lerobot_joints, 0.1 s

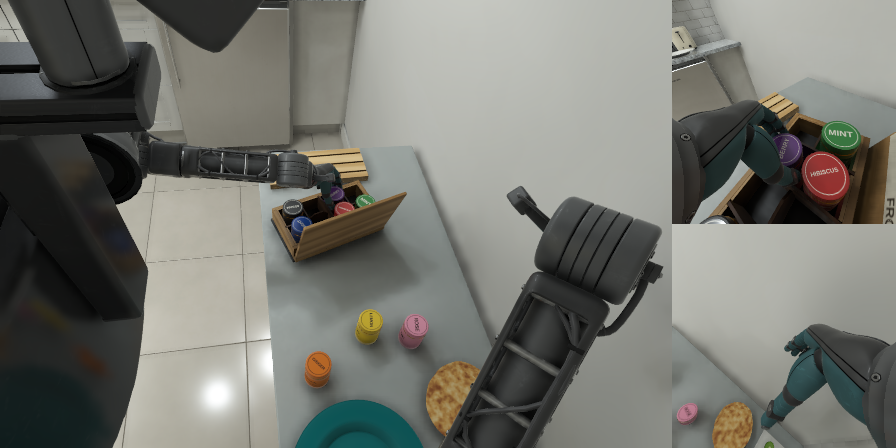R joints 64 7 -35 89 31 -98 30, 630 -19 484, 5 9 -99, 97 25 7, 96, tips 15 -12 123, 21 106 124, 4 106 125, -13 107 122. L joints -23 39 7 106 2 -58 96, 440 513 80, 38 -13 -92, -33 -94 0, 54, tips 16 -10 125, 24 -79 126, 6 -80 126, -10 -43 56. Torso joints 502. Base. Camera 254 -237 943, 16 60 -79, 98 -15 8
{"right_j1.pos": 64.3, "right_j2.pos": 7.3, "right_j3.pos": -35.1, "right_j4.pos": 89.1, "right_j5.pos": 30.6, "right_j6.pos": -97.5, "right_j7.pos": 29.6, "right_grip.pos": 100, "right_thumb_x.pos": 14.9, "right_thumb_y.pos": -12.0, "right_thumb_z.pos": 123.1, "right_index_x.pos": 21.1, "right_index_y.pos": 105.6, "right_index_z.pos": 124.2, "right_middle_x.pos": 3.9, "right_middle_y.pos": 106.3, "right_middle_z.pos": 125.3, "right_ring_x.pos": -12.6, "right_ring_y.pos": 106.7, "right_ring_z.pos": 121.6, "left_j1.pos": -22.8, "left_j2.pos": 39.3, "left_j3.pos": 6.8, "left_j4.pos": 106.1, "left_j5.pos": 2.4, "left_j6.pos": -57.8, "left_j7.pos": 96.3, "left_grip.pos": 56, "left_thumb_x.pos": 15.6, "left_thumb_y.pos": -10.5, "left_thumb_z.pos": 124.8, "left_index_x.pos": 23.9, "left_index_y.pos": -79.3, "left_index_z.pos": 125.7, "left_middle_x.pos": 5.8, "left_middle_y.pos": -80.0, "left_middle_z.pos": 125.6, "left_ring_x.pos": -9.8, "left_ring_y.pos": -43.3, "left_ring_z.pos": 55.6, "t1.pos": 501.7, "forward.pos": 0.0, "left.pos": 0.0, "turn_left.pos": 0.0}

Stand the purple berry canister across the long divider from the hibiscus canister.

{"right_j1.pos": 64.3, "right_j2.pos": 7.3, "right_j3.pos": -35.1, "right_j4.pos": 89.1, "right_j5.pos": 30.5, "right_j6.pos": -97.5, "right_j7.pos": 29.6, "right_grip.pos": 100, "right_thumb_x.pos": 14.9, "right_thumb_y.pos": -12.0, "right_thumb_z.pos": 123.1, "right_index_x.pos": 21.1, "right_index_y.pos": 105.6, "right_index_z.pos": 124.2, "right_middle_x.pos": 3.9, "right_middle_y.pos": 106.3, "right_middle_z.pos": 125.3, "right_ring_x.pos": -12.6, "right_ring_y.pos": 106.7, "right_ring_z.pos": 121.6, "left_j1.pos": -23.2, "left_j2.pos": 39.6, "left_j3.pos": 7.4, "left_j4.pos": 107.1, "left_j5.pos": 2.9, "left_j6.pos": -58.6, "left_j7.pos": 96.0, "left_grip.pos": 62, "left_thumb_x.pos": 15.9, "left_thumb_y.pos": -7.6, "left_thumb_z.pos": 124.8, "left_index_x.pos": 23.9, "left_index_y.pos": -81.4, "left_index_z.pos": 125.7, "left_middle_x.pos": 5.8, "left_middle_y.pos": -82.5, "left_middle_z.pos": 125.6, "left_ring_x.pos": -9.8, "left_ring_y.pos": -43.4, "left_ring_z.pos": 55.6, "t1.pos": 501.7, "forward.pos": -0.1, "left.pos": 0.0, "turn_left.pos": 0.0}
